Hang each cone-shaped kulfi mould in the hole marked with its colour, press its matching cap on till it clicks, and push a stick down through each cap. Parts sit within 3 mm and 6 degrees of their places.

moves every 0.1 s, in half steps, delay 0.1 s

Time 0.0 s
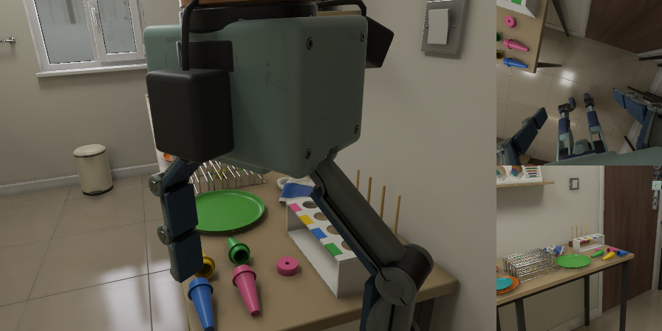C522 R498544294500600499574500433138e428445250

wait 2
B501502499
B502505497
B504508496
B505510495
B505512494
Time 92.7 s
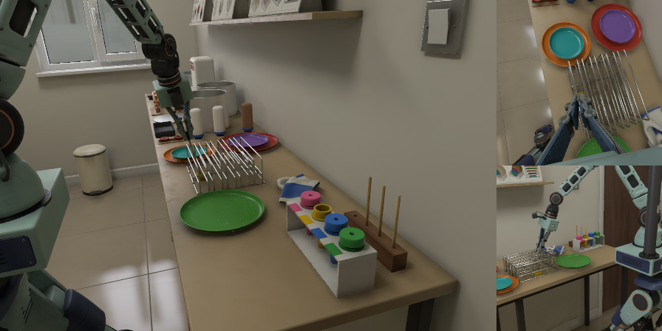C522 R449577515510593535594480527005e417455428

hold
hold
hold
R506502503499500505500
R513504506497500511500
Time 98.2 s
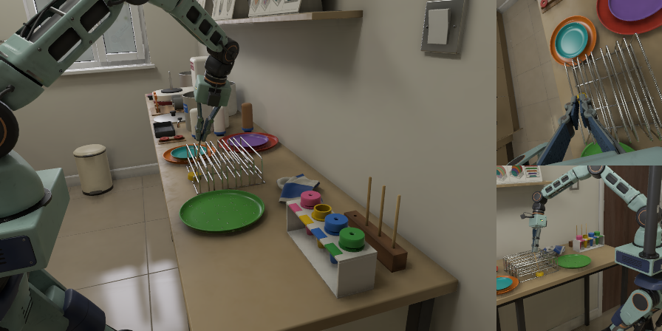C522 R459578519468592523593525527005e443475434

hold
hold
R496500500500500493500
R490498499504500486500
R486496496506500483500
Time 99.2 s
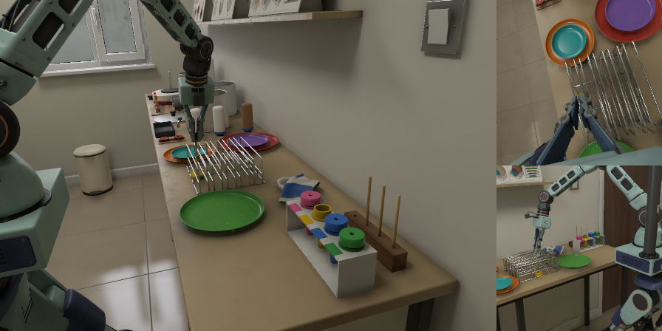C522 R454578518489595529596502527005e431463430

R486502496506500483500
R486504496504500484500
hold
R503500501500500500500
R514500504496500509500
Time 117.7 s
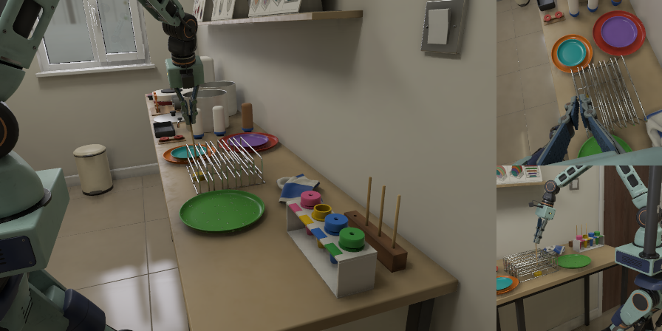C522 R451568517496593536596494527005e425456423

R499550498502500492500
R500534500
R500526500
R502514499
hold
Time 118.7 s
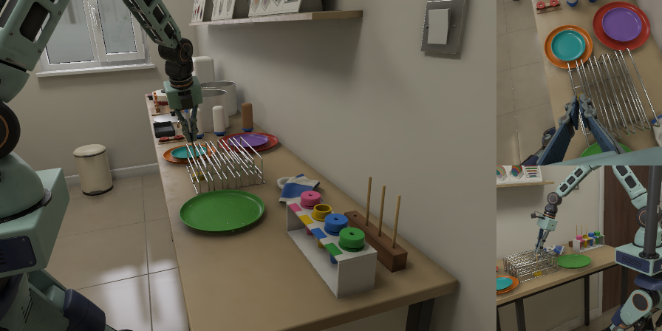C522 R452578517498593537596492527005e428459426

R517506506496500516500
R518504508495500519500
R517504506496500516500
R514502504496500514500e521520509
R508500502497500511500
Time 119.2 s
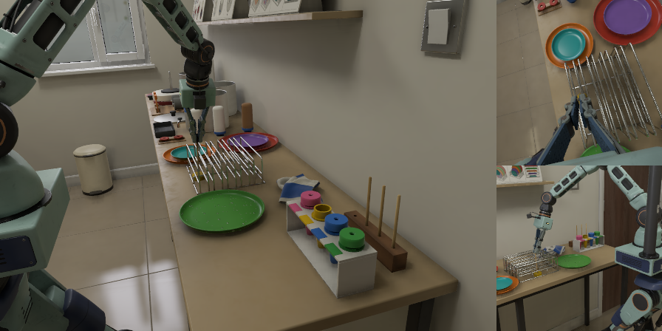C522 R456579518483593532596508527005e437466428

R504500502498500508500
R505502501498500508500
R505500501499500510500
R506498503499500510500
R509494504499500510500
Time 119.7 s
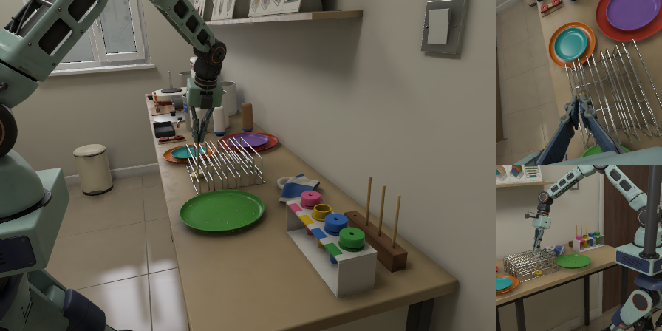C522 R457579518475592530595516528005e440470430

R511492503497500511500
R511492503497502511500
R511498503499502510500
R511502503501502509500
R511504503500502507500
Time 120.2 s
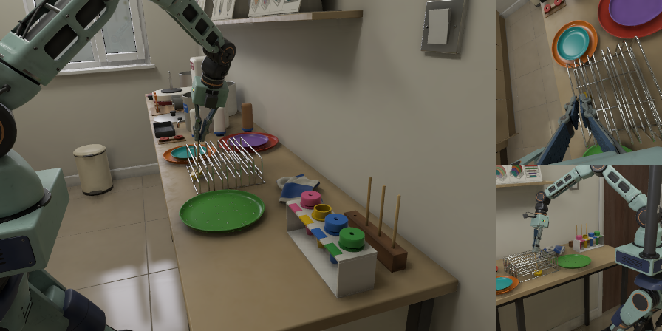C522 R458578519468591528593524528006e444474431

hold
hold
hold
hold
R505502501501502495500
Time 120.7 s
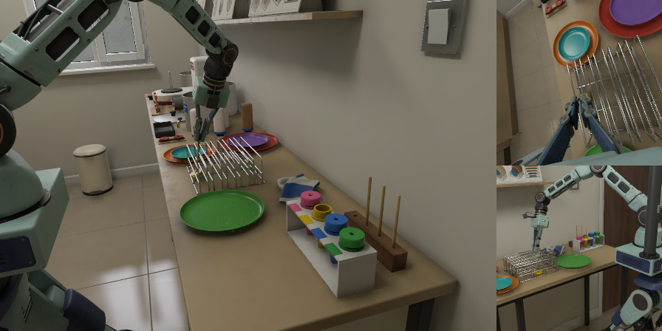C522 R458578519467590528593525528006e444474431

R500502500505502488500
R494500497505502485500
R490500494504500484500
R485500495503500482500
R484500496503500482500
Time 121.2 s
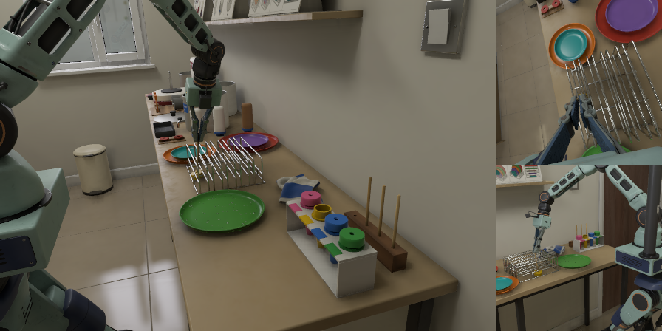C522 R456578518481593532596510528005e437466428

R484500496503500482500
R485502495506500483500
R485502495506500483500
R486502496504500484500
R495502499
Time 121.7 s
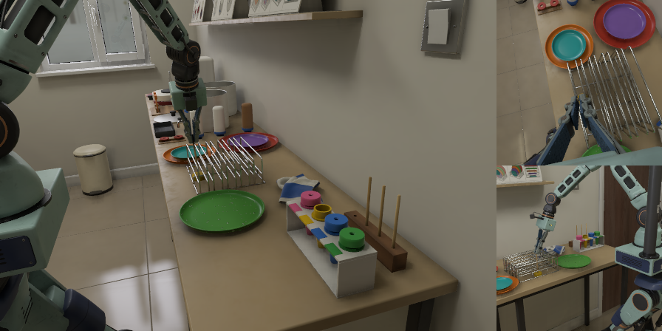C522 R452579517497593537596492528005e428460427

R503502501498500501500
R514500504497500511500
R517500506496500516500
R517500506494500517500
R516502504496500516500
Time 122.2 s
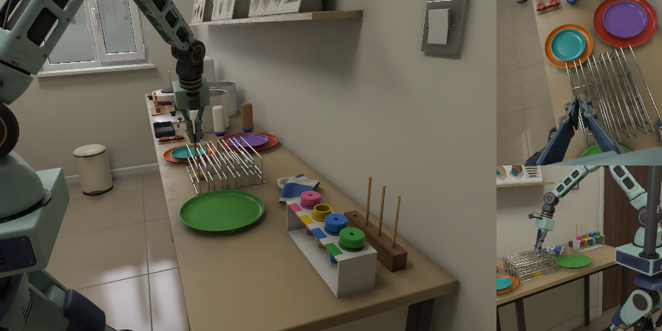C522 R455579518488593534596502528005e433464428

R512500505496500514500
R508500502498500513500
R505500501497500511500
R505500501498500508500
R506498503498500508500
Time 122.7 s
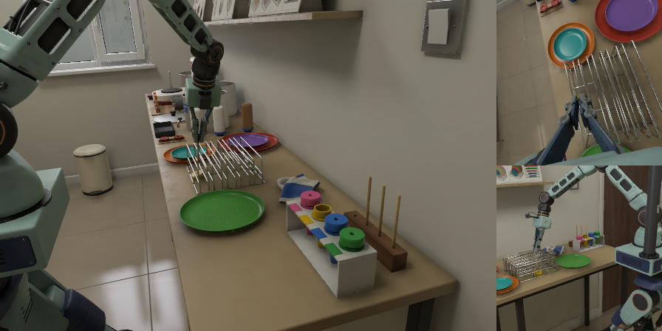C522 R457579518478592531595514528005e439469429

R508494502497500511500
R511492503498500513500
R511492503498502513500
R511498503497502511500
R509504504498502508500
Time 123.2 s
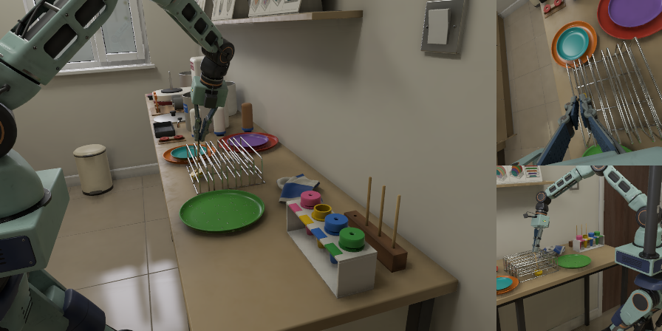C522 R458578519469591528593523528005e443473431

hold
hold
R508504502499502503500
hold
hold
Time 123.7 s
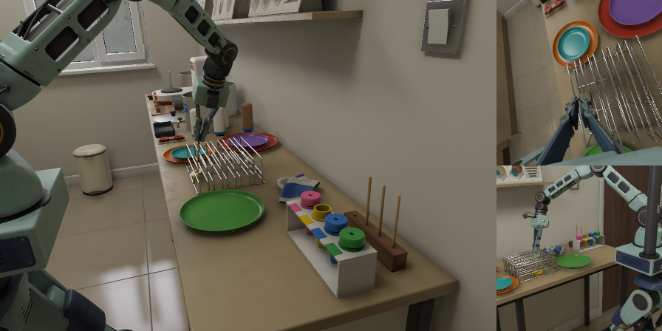C522 R458578519468590528593525527006e444474431

R504504502502502496500
R500502500503502489500
R494502497505502485500
R488502495504500484500
R485500495504500484500
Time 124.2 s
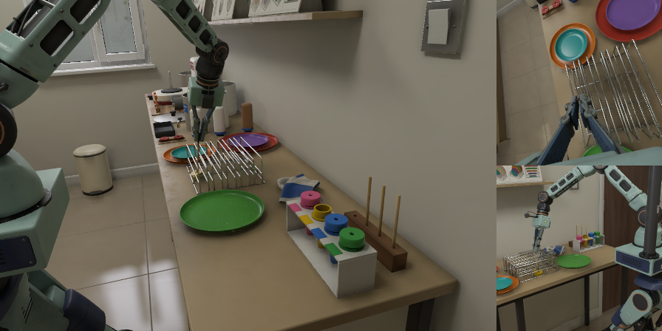C522 R457578518478592532595513527005e439468429

R484500496503500482500
R485500495505500481500
R484500496505500481500
R485502495504500484500
R488504495504500484500
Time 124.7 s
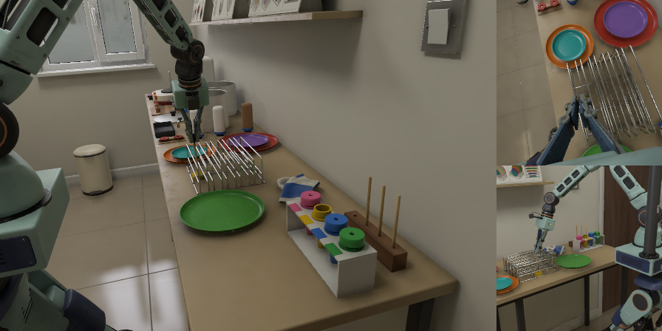C522 R452579517494593536596495527005e430461427

R495502499
R504500502498500501500
R514500504495498512500
R516500504496498516500
R517500506496500516500
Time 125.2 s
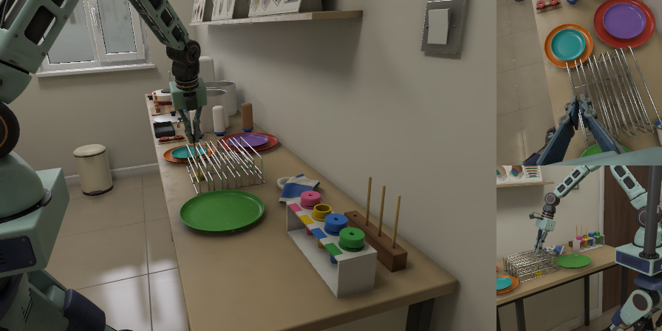C522 R454579517491593535596498528005e432462427

R516502507496500516500
R512502505496500514500
R510500501498500513500
R505500501497500511500
R505500501496502509500
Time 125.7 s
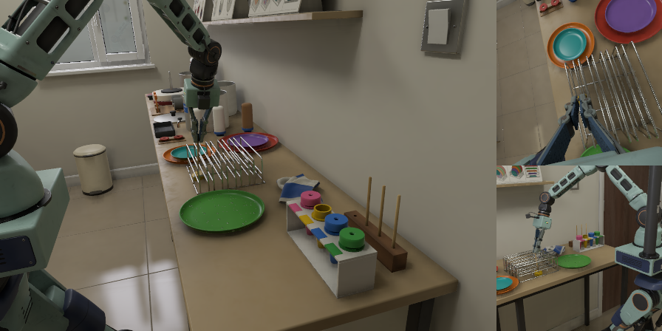C522 R457579518479593531595512528005e439468429

R505498501498502508500
R508494502499500510500
R511492503498500513500
R511492503497502511500
R511498503497502511500
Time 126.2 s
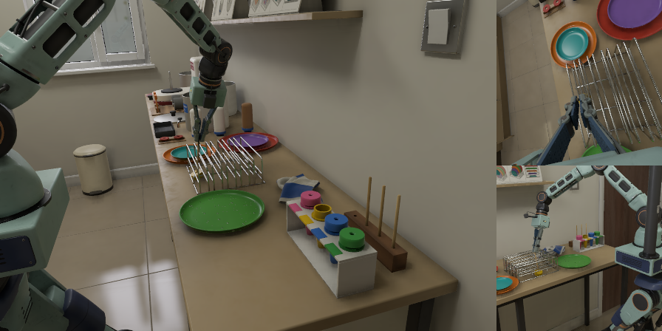C522 R458578519471591529594521528005e443472430

R509504504499502510500
R508504502500502507500
hold
hold
hold
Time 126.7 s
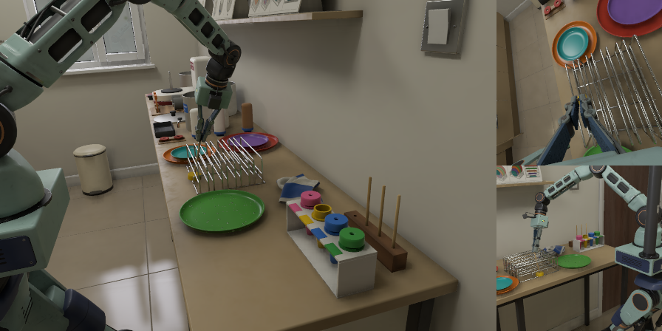C522 R459579519467590528593526527005e445475431

hold
R505482501
R511458503
R516434504
R520422507
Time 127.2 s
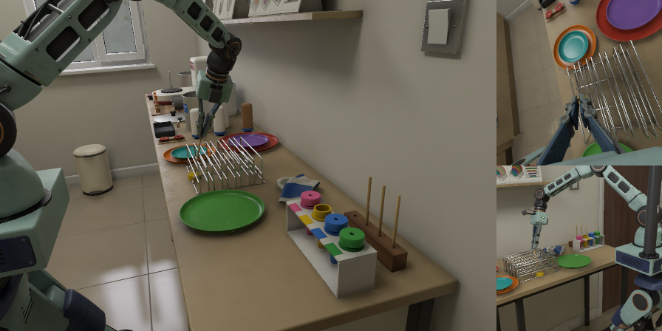C522 R461570519467590529593526526005e444473430

R518420508
R518428503499500498500
R524448486500504496500
R534466467500506493500
R546482443501508490500
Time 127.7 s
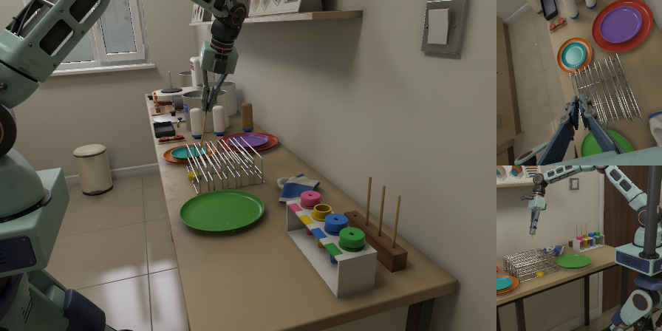C522 R468554517471591529594522524005e441468426

R556488426501508490500
R561496418500508493500
R565502416500508493500
R565504416500506493500
R565506416499506494500
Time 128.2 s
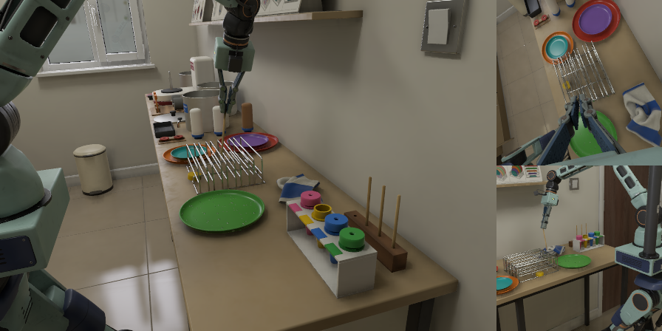C522 R484553495481593532597514517005e439461412

R567508420499506494500
R569512423499504494500
R573512423500504493500
R574514425501504495500
R577514425501506495500
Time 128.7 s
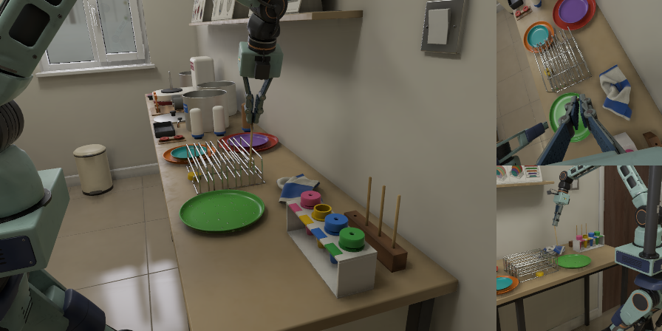C522 R503555473487593533599509513005e444462403

R577514430500506496500
R578516432500504496500
R580516431500504496500
R581516432501504495500
R582514434501504495500
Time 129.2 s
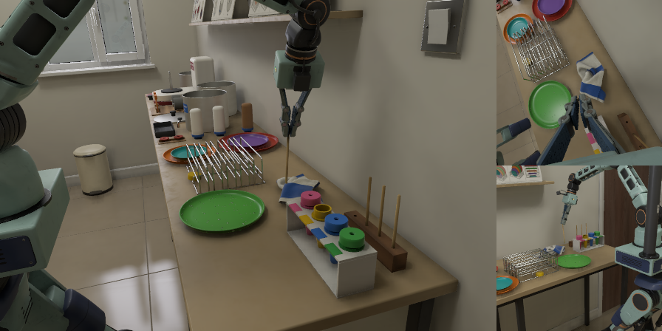C522 R525559453492593535599505509005e453469396

R583516436501504495500
R581516437501504495500
R582516439501504495500
R578514443500504496500
R564512451500504496500
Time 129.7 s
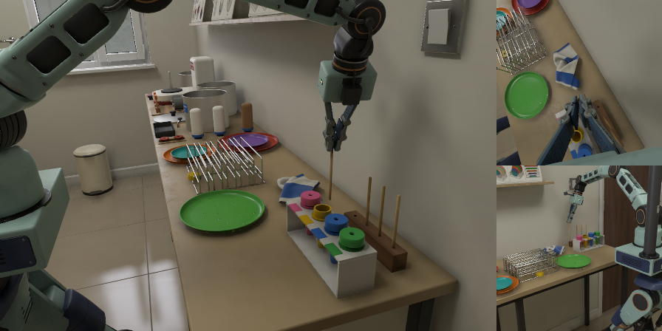C522 R547563436496593536600502506005e465484392

R551510461500504496500
R536506475
R520504486
R509502495
R502500499
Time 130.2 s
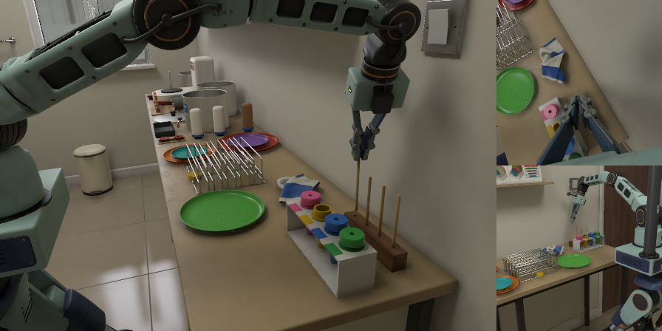C522 R555565430498593536600500504005e470494391

hold
hold
hold
R499508503
R499514505
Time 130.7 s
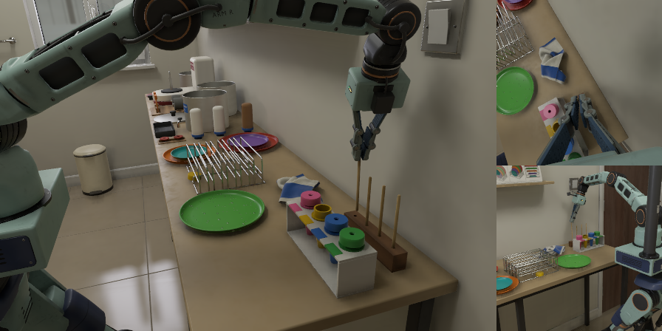C522 R555566430499593535600500504005e470493391

R498518504
R497516502502500499500
R500514500
R500512500
hold
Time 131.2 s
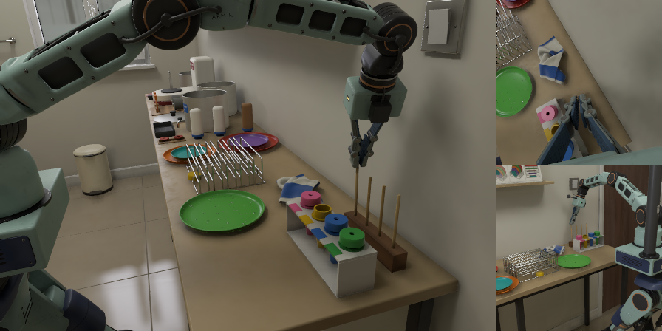C522 R555570430499593536600500504005e470493390

hold
R500500500
hold
R500504500
R500518500
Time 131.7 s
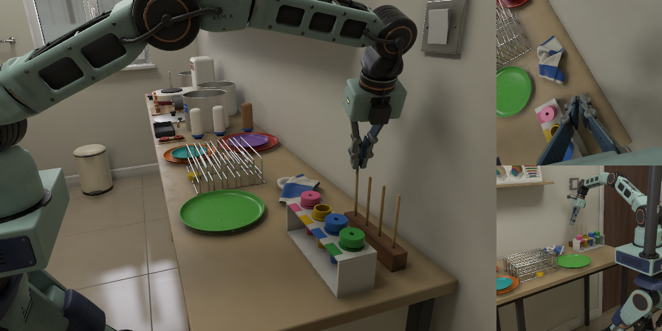C522 R555570430499593536600500504005e470494390

R500534500
R502538499
R502528499
R499514498
hold
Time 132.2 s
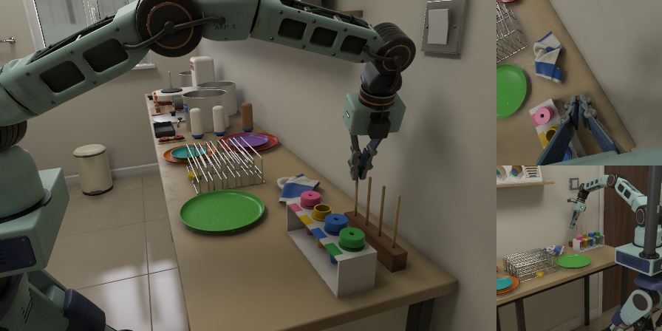C522 R555577430499593537600499504005e471496389

hold
hold
R500502500498500501516
hold
hold
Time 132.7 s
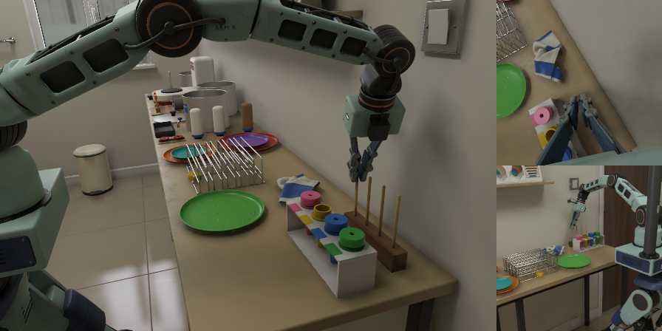C522 R555578430499593536600500504018e471496390

hold
hold
hold
R499486503500500500530
R497470506500502500500
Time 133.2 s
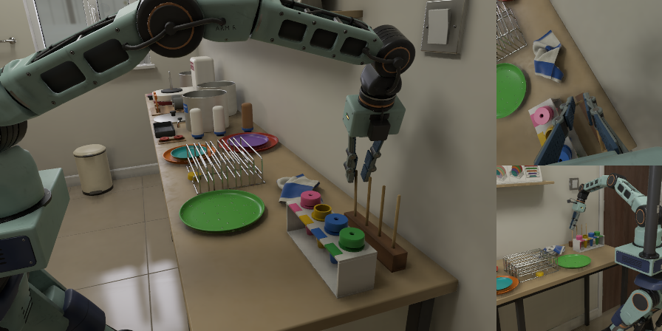C522 R555577430499593536600500504023e471495390

R487464521500510500500
R473468537497516499500
R451470551496522500500e451418526
R430472559496526500500e435404531
R416480555496528498500
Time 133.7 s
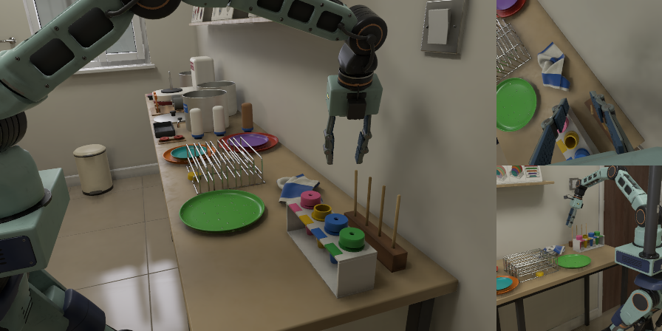C522 R545568441505594534599499487052e460478395

R409490550497528499500
R404498549498526501500
R404504546497526499500
R402506543499526498500
R399508545500524500500
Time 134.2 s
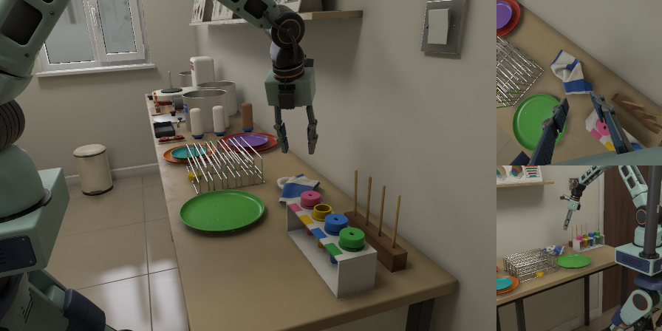C522 R519568455516594530592496462052e439458402

R401510544500524500500
R402512543500524500500
R400514542500524500500
R403514540500524500500
R404516542501524497500
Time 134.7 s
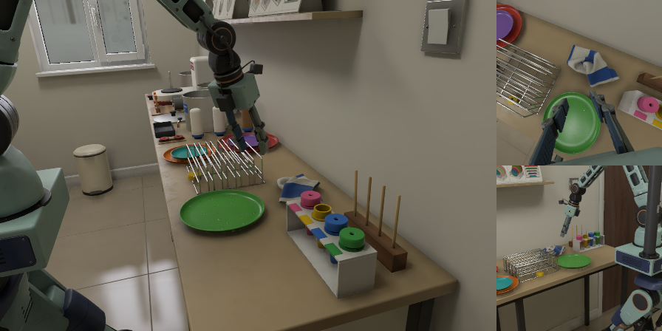C522 R492571466524594526581495441052e421449409

R403516544502524496500
R404518546503524498500
R406522545503524498500
R406524550503524498500e449502539
R404526553503526498500e454508540
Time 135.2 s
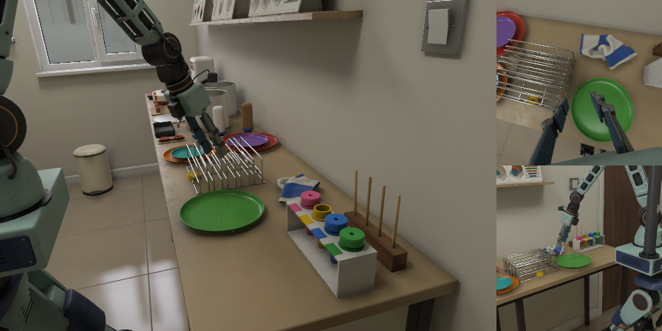C522 R467576479533592522565494424052e404448419

R412530556505528497500e449514555
R417536560505526497500e436522569
R425542566507526496500e430534579
R435546572507526496500e428546583
R452550576507524496500e435556584
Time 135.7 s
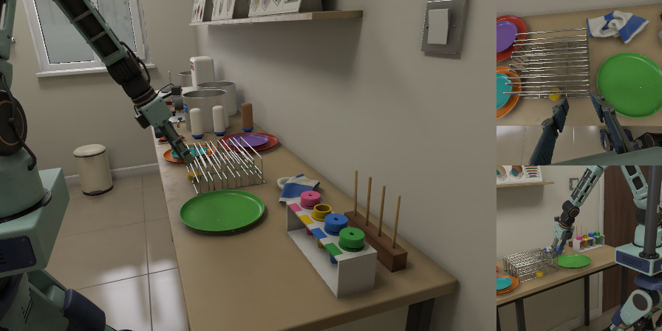C522 R446586497542589517544496410052e387455439

R466552577509524495500e448564581
R482548568507520496500e463560568
R490536554505512497500e477548548
R495524535503508498500
R497514523503504498500
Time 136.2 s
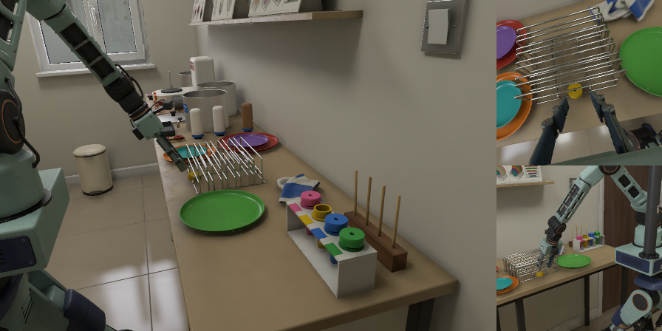C522 R441598513548587513529499404052e378470455

R497506511
R499502503
hold
hold
hold
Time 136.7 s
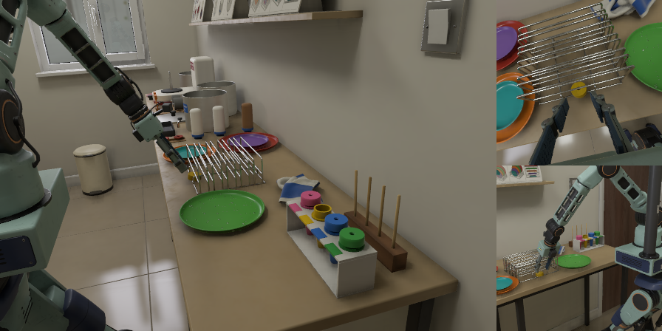C522 R441599515548586514528500404052e377471456

R513512502501502502500
R524528505
R525536507
R519534505
R514524504
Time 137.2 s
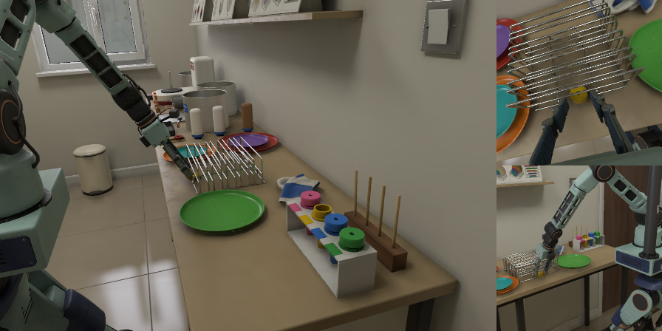C522 R445605516548587514527500404052e380476461

R510516501
hold
R503502501
hold
hold
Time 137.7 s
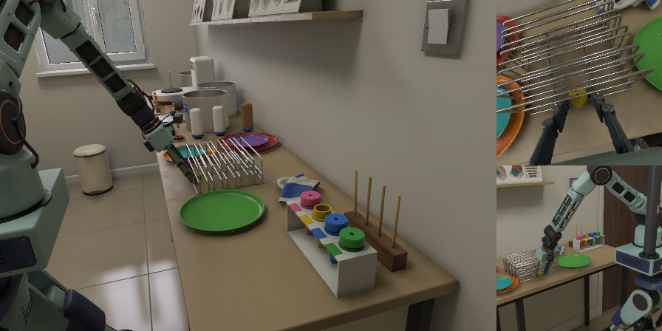C522 R447607516548587514527500404052e381478462

R500500500500500500460
R500500500500500500460
R500500500500500500460
R500500500500500500460
R500500500500500500490
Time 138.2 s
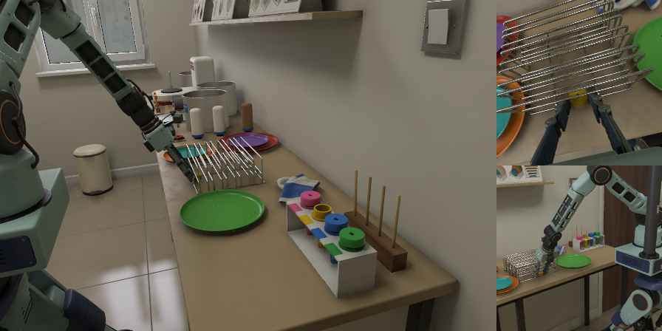C522 R447607516548587514528500404042e381478462

R500500500500500500490
R500500500500500500490
hold
hold
hold
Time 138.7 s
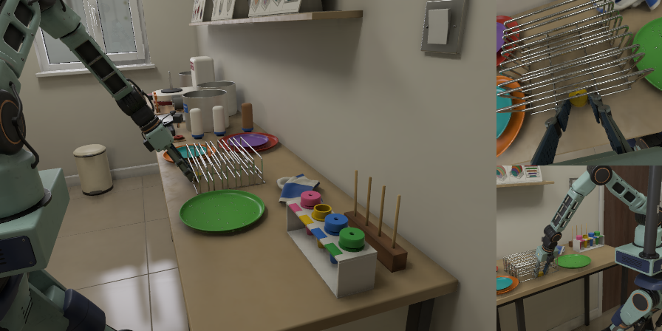C522 R447607516548587514528500404042e381478462

hold
R481496495
R461490488
R452486484
R458486483500502500500
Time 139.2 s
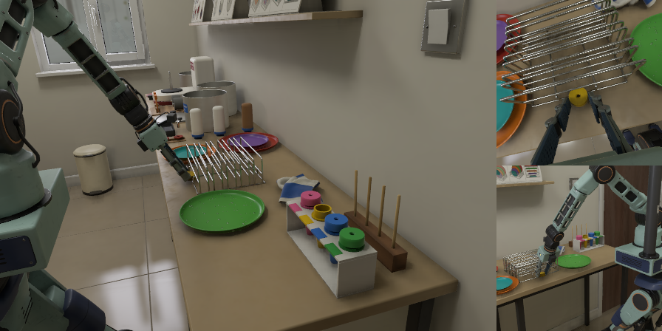C522 R440605514548587514528501404042e375476460

R473478477499508503500
R487466461499516505500
R502454443498524508500
R513448426498530508500
R524450417496534509500
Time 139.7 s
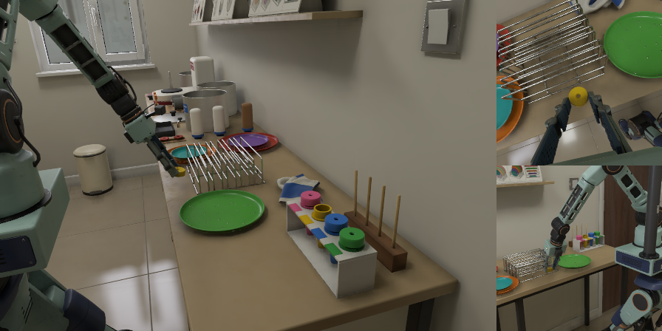C522 R437595501545589506511502401042e376465449

R535456413495536507500
R549464414495538507500
R559470415496538505500
R569476419495536503500
R574480425495536503500
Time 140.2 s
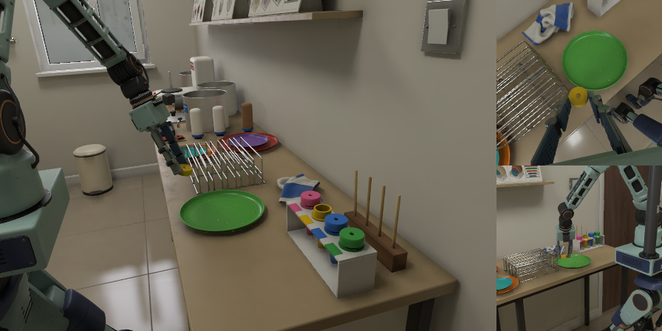C522 R450585477539591489476498403042e386456440

R579482429494536501500
R582484430495534499500
R584488433495532499500
R586488434494532497500
R587490436494534497500
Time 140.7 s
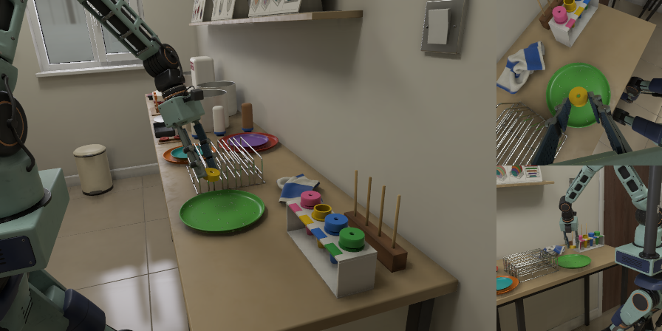C522 R473581458532591473446494416042e398458441

R586490437493534495500
R588492437493532492500
R589492439493530492500
R589494439493530492500
R592496440492532491500
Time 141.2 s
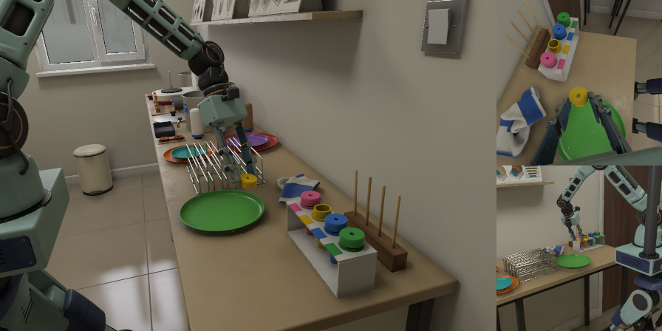C522 R497579440525587458422492437042e412466447

R590496443491532489500
R590496443491530489500
R592500444490528487500
R589500446490526487500
R573500458491522489500
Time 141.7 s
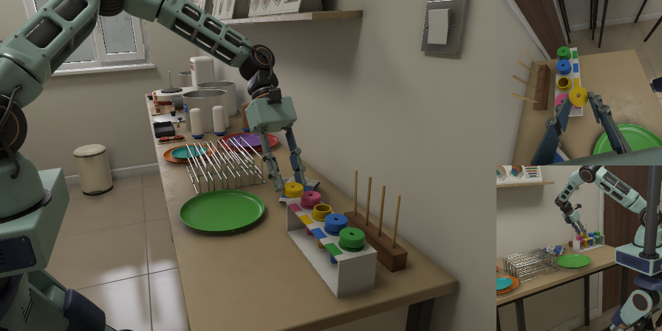C522 R521578425519580444407496463042e431481451

R559502466494518490500
R540502477496510493500
R524500486497506495500
R510498494
hold
